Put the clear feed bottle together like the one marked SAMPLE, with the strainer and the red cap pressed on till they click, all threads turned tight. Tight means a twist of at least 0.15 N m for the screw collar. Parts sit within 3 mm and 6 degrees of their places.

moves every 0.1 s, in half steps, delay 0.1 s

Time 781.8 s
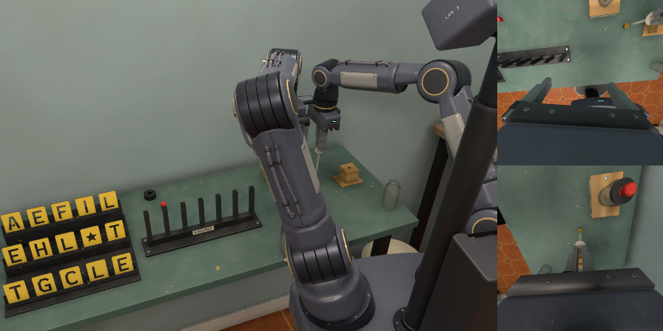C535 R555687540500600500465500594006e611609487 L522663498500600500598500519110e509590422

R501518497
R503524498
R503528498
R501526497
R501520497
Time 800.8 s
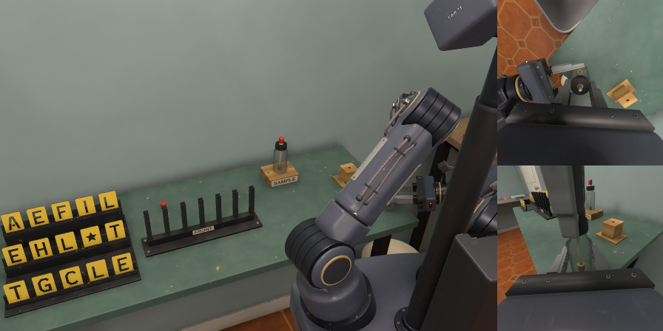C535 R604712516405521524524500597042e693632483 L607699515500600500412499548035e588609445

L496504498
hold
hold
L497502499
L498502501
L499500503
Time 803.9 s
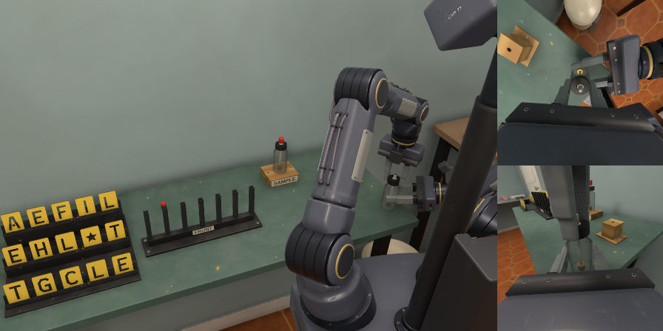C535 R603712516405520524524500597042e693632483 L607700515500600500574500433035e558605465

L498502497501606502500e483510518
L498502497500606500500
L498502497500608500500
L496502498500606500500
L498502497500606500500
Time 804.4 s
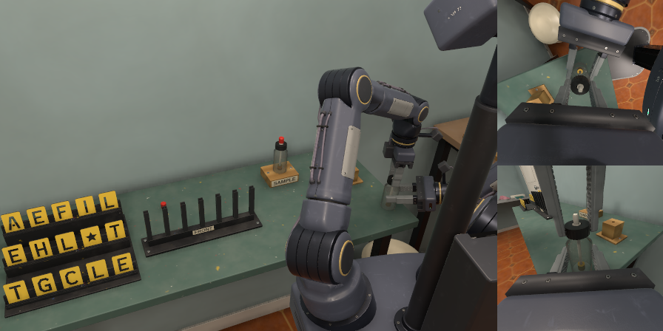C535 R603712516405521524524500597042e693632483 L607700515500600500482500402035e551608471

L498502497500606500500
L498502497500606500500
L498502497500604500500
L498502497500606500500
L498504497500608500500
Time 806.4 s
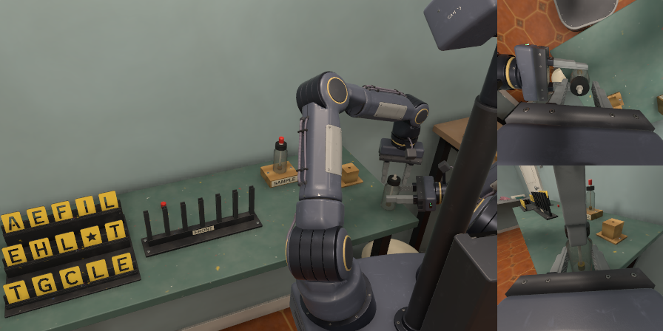C535 R604712516405521524524500597042e693632483 L607701515500600499400500508046e542616480

L498498497502394499500
L498498497500392500500
L499498498500392500500
L499498498501394502500
L499498498501394502500
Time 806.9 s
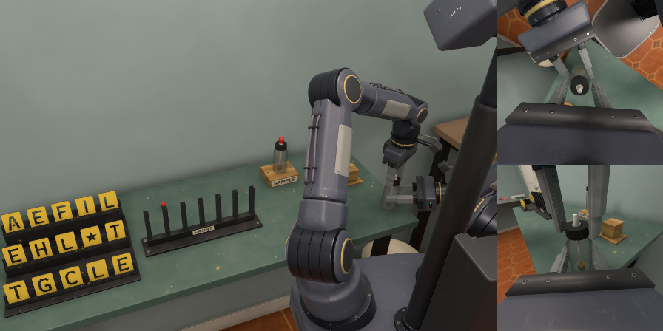C535 R604712516405521524524500597042e693632483 L607701515500600500440500420046e547610474

L499498498500394500500
L496498498500394500500
L498498497500394500500
L499498498500394500500
L499500498500394500500
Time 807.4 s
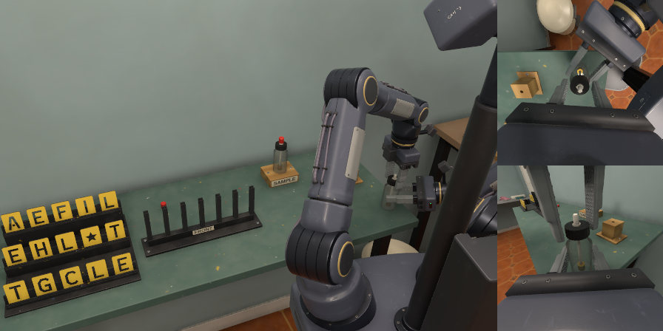C535 R604712516405521524524500597042e693632483 L607701515500600500537500407046e554607468

L499500498500396500500
L498498497500396500500
L498498497500394500500
L499498498501394502500
L499498498501396502500
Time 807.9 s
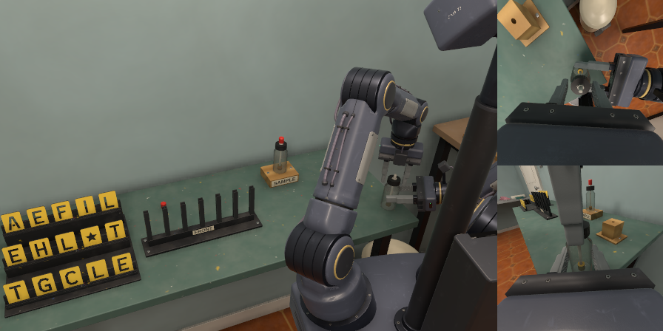C535 R604712516405521524524500597042e693632483 L607701515500600499598500482046e562605463

L498498497502396499500
L496500498502394499500
L499500498500396500500
L499498498500394500500
L499498498500394500500
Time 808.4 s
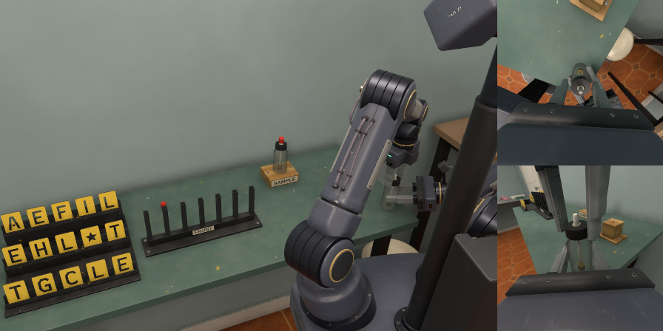C535 R604712516405521524524500597042e693632483 L607701515500600500568500573046e570604457

L498498497500394500500
L498498497500394500500
L498498497500394500500
L499500498500394500500e540514478
L499500498502394499500
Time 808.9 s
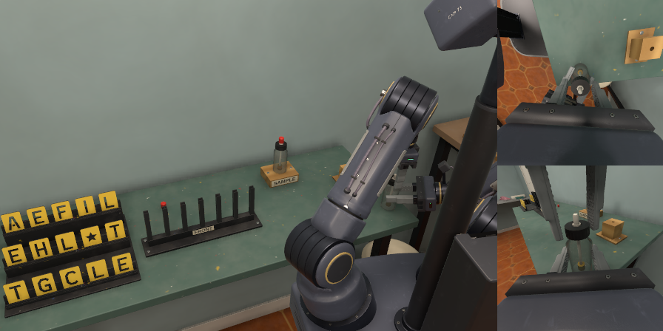C535 R604712516405521524524500597042e693632483 L607701515500600499474501597046e579606451

L499498498501394502500
L498498497500402500500
L499498498500442500500
L497498499500480500500
L499500498
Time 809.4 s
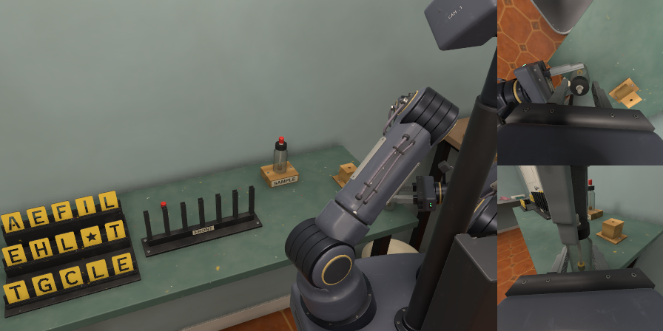C535 R604712516405521524524500597042e693632483 L607701515500600499414500551046e587609446

L498500497500500500460
L498498497500500500460
L499498498502500499460
hold
L499498498500500500490
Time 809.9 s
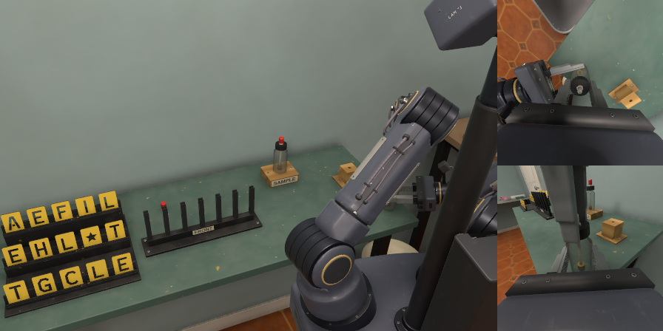C535 R604712516405521524524500597042e693632483 L607701515500600500414500551035e588609446

L499498498500500500490
L499500498500500500490
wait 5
L496498498500546500500
L496500498500592500500
L496500498500610500500
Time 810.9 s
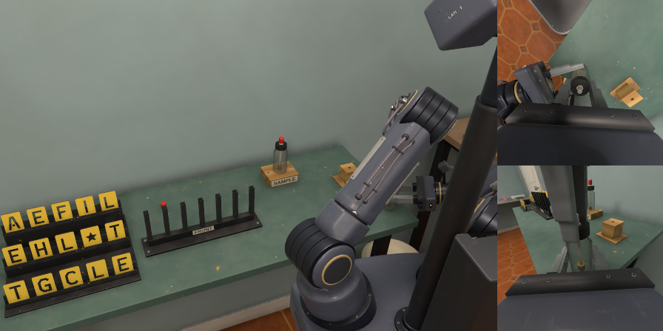C535 R604712516405520524524500597042e693632483 L607701515500600500421500561035e586609447

L499500498500610500500
L499500498500610500500
L498500497500608500500
L498500497500610500500
L498500497500608500500
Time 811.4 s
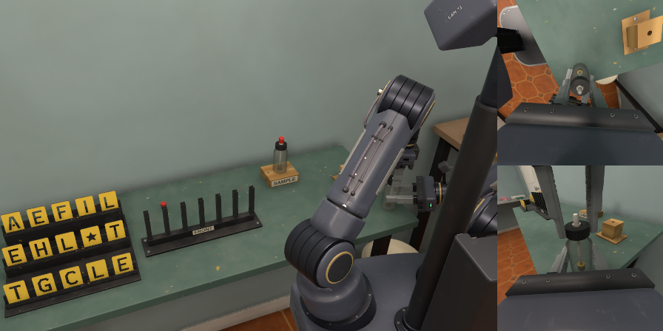C535 R604712516405520524524500597042e693632483 L607701515500600500514500599035e577605453

L498500497500608500500
L498500497500606500500
L498500497500608500500
L498500497500608500500
L498500497498608501500
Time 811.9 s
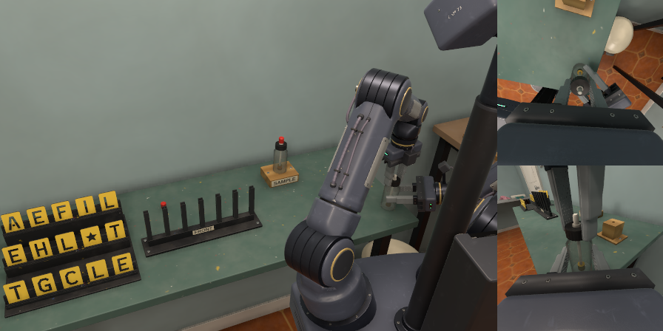C535 R603712516405520524524499597042e693632483 L607701515500600500592500540035e567604459

L498500497498610501500
L498500497500608500500
L497500495500610500500
L497500495500608500500
L498500497500608500500
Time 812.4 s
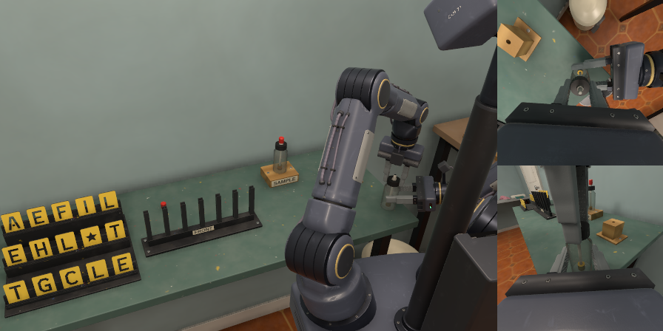C535 R603712516405521524524500597042e693632483 L607701515500600500581500441035e559605465

L496500498500610500500
L496500498500608500500e481512519
L496500498500606500500
L498500497501610502500
L496500498501608502500
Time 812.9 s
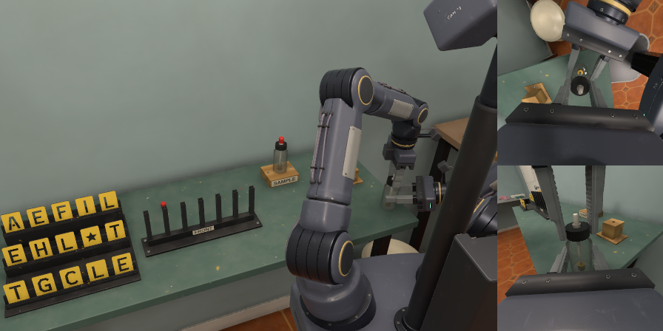C535 R603712516405521524524500597042e693632483 L607702515501600500490500400035e552608471

L496500498500608500500
L496500498500610500500
L496500498500608500500
L496500498500606500500
L496500498500602500500
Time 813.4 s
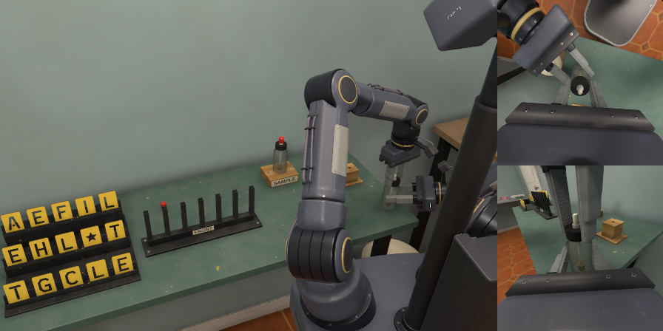C535 R603712516405521524524500597042e693632483 L607702515500600500409500458035e545613476

L496500498500576500500
L498500497500548500500
L499500498500536500500
L499500498500530500500
L498500497500520500500
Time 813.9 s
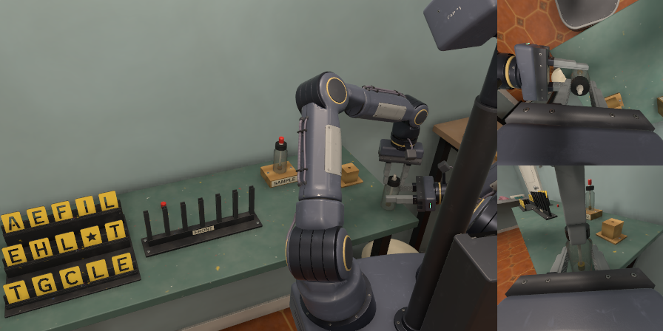C535 R603712516405521524525500597042e693632483 L607702515500600500402500520035e542616480

hold
hold
L498500497500502500515
hold
hold
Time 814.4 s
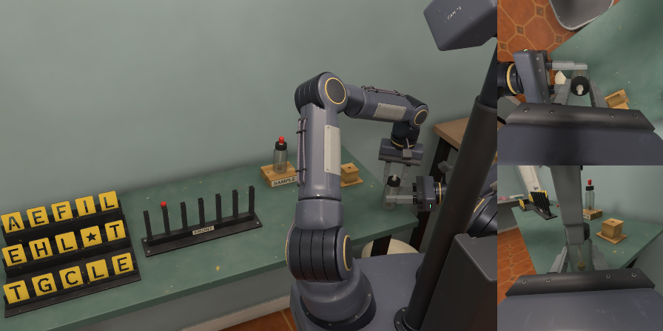C535 R604712516405521524525500597042e693632483 L607702515500600500404500528035e541616480

hold
L499496498
L499488498
L499478498
L499460498
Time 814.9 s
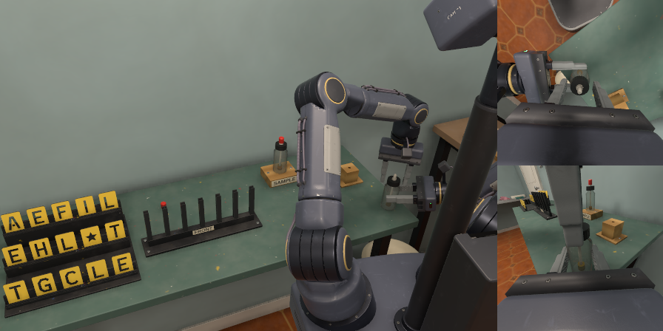C535 R604712516405521524524500597042e693632483 L607700515500600500404500529050e541616480

L497444499
L487436498500496500500
L475438497500490500497
L447454497500480500500
L421478496500472500500
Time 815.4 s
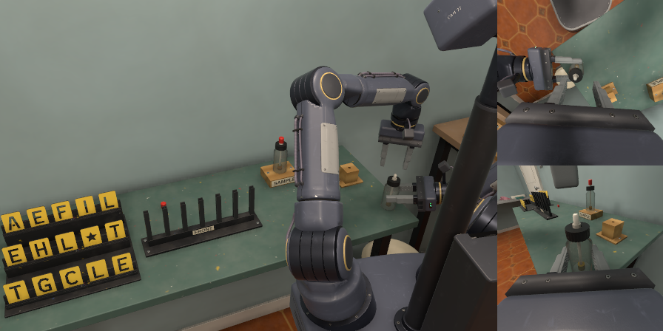C535 R604712516405521524524500597042e693632483 L603686515501600500403501524048e538611475

L397498496500464500500
L386512496500460500496
L377520497498456501500
L377520497498456501497
L377518497500456500500
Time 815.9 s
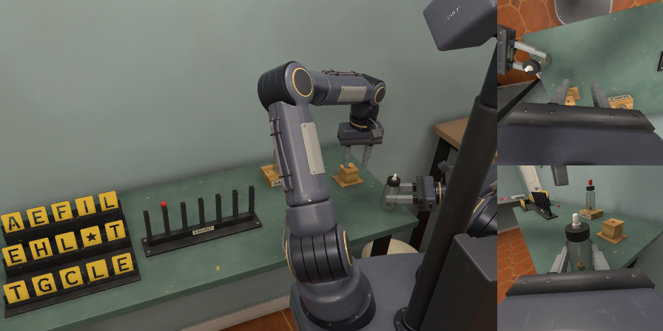C535 R603712516405521524524500597042e693632483 L573688515500600500401500487040e520604465

L379518496501456502497
L380518495501458502500
L377520497500456500500
L379520496500456500500
L379520496500456500495
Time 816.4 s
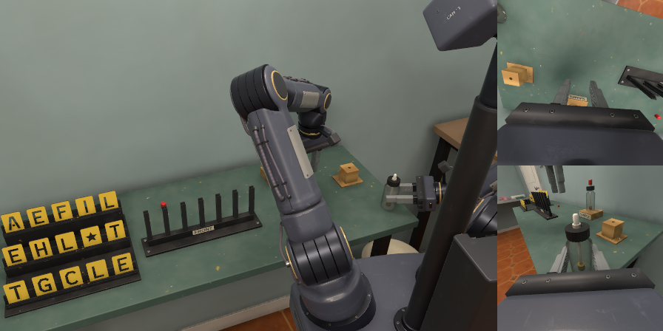C535 R603712516405521524524500597042e693632483 L540693514501600500415501448037e507601453

L381518497500456500500
L379518496498456501500
L380518498501458502500
L380520498501456502500
L381518497500456500500
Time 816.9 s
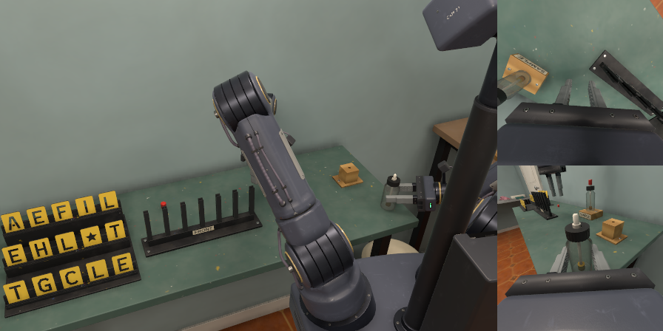C535 R603712516405521524524500597042e693632483 L507699514500600500444500417032e498601446

L381518497500458500500
L381520497501458502500
L380520498501456502500
L380518498500456500500
L380518498500456500500
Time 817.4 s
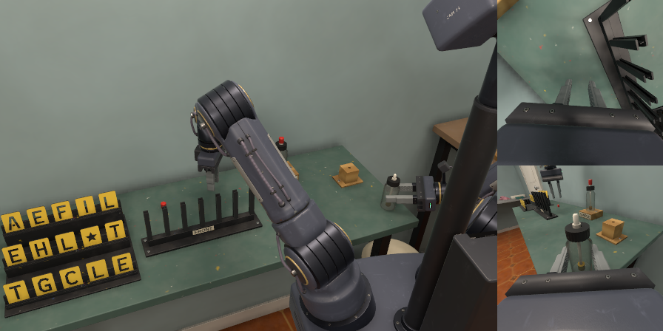C535 R603712516405521524524500597042e693632483 L474704513500600500482500402032e491606446

L381520497501456502500
L386520496501460502500
L405520497498466501500
L425522499500472500500
L454518497501482502500
